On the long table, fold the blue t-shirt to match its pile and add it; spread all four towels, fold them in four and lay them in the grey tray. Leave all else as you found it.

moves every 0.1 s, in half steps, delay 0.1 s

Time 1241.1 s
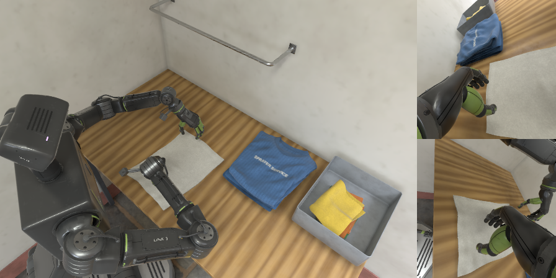C550 R443752413500600496476504597056t514511624i522582626m504583626r487583622l472586609e494708330 L479752472497600501407496536056t515489624i522418625m504417625r487417621l472414609e385715477

R484508505502476499500e503492508 L513506498501518497500t500501500
R483510504502476499500 L511508498501516497500
R486512504503478501500 L509510496499516498500
R486512504503478501500 L509510496499516498500
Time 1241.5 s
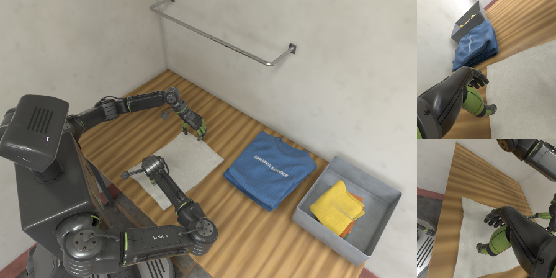C550 R440755415501600498460502591056t514511624i522582626m504583626r487583622l472586609e494707332 L482755471498600501412498548057t514489624i522418625m504417625r487417621l472414609e389715475

R488514503501478502500 L511510498501514497500
R488514503501480502500 L508510497501514497500
R488514503500482500500 L508512497500514500500
R488514503502482499500 L508512497500514500500
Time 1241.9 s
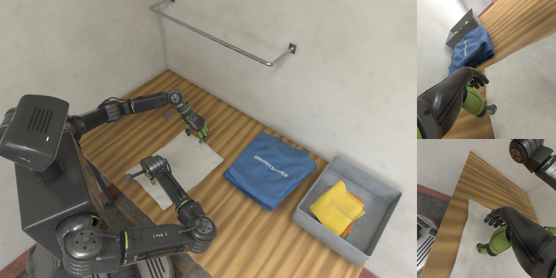C550 R437758416501600498446502584056t514511624i522582626m504583626r487583622l472586609e493707334 L484758472499600501418499557057t514489624i522418625m504417625r487417621l472414609e393716474

R488514503503480501500 L507512496499512498500
R489514502501482502500 L505512497499512498500
R488514500501482502500 L507512496500512500500
R489514502503482501500 L507510496502512499500
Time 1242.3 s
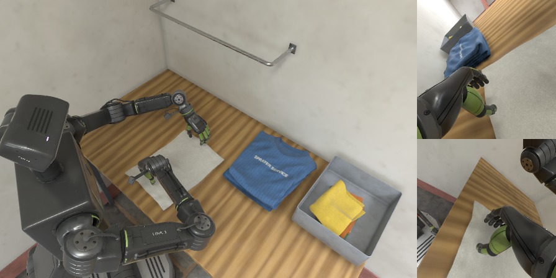C550 R435762417500600500435500576056t514511624i522582626m504583626r487583622l472586609e492708336 L486761471500600500423500564057t514489624i522418625m504417625r487417621l472414609e397717472

R489514502502482499500 L507510496502512499500
R491514501500484500500 L507512496499512498500
R493508500500490500500
L499500498500502500500
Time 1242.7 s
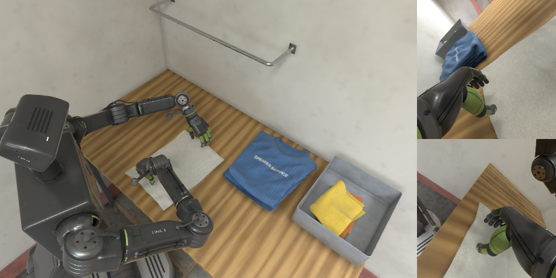C550 R433764418500600500428500569056t514511624i522582626m504583626r487583622l472586609e491709339 L487763471501600500428501569057t514489624i522418625m504417625r487417621l472414609e400717471

hold
R501498497
L499498496
R502508499 L501506497
R502516499 L501514497
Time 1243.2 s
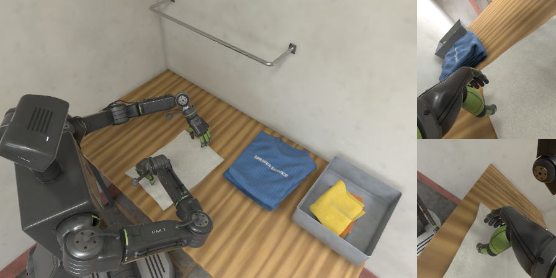C550 R434766418500600500428500569056t514511624i522582626m504583626r487583622l472586609e491710338 L487764471500600500428500569057t514489624i522418625m504417625r487417621l472414609e400717471

R502520499 L499518498
R501518497 L500518500
R501518497 L500518500
R502520499500502500500 L501516497
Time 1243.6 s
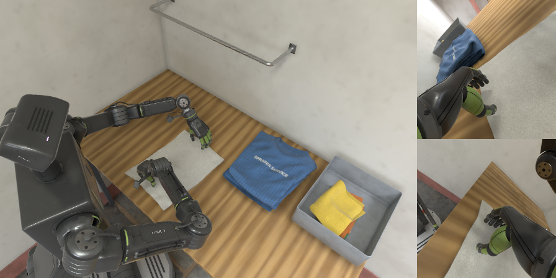C550 R434770418500600500428500569056t514511624i522582626m504583626r487583622l472586609e490712338 L487768471500600500428500569057t514489624i522418625m504417625r487417621l472414609e401718469

R502520499 L501516497
R502518499 L501516497501500502500
hold
R499502498 L499500498
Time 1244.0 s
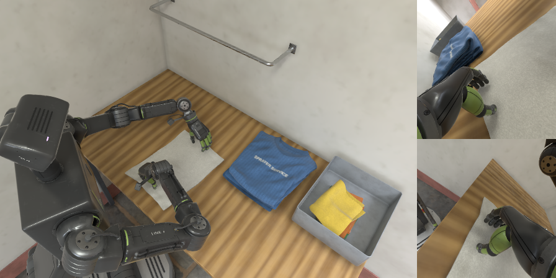C550 R434774418500600500428500570056t514511624i522582626m504583626r487583622l472586609e489714338 L487772471499600500428500569057t514489624i522418625m504417625r487417621l472414609e402719468

L499496498502500499500
hold
hold
L499498498
R501500497 L499500498
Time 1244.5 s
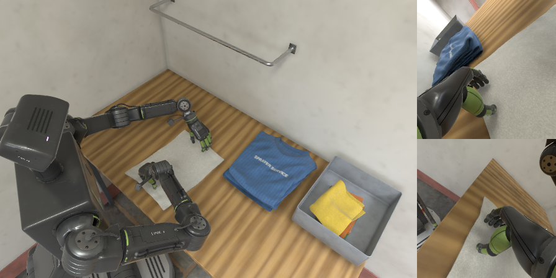C550 R434774418500600500428500570056t514511624i522582626m504583626r487583622l472586609e489714338 L487772472500600501428499569057t514489624i522418625m504417625r487417621l472414609e401719468

L501502497
R499502498 L499504496
L498504497
R498502497 L499504498
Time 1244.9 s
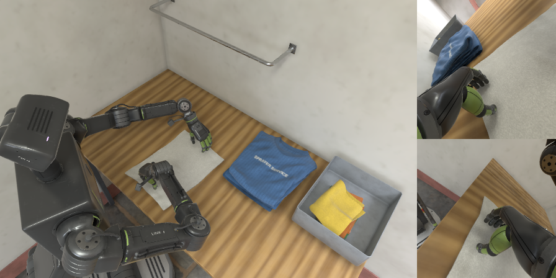C550 R434775418500600500428500570056t514511624i522582626m504583626r487583622l472586609e488714338 L487773471500600501428499569057t514489624i522418625m504417625r487417621l472414609e402720468

L499504498
Rt501499500 L498504497
R501502497t501501500m500499500r500495500l500495500 L498506497t501499500i499501500r500504500l500505500
Rt501506500i499497500m500498500r500493500l500493500 L499506498t501492500i499504500m500502500r500506500l500507500
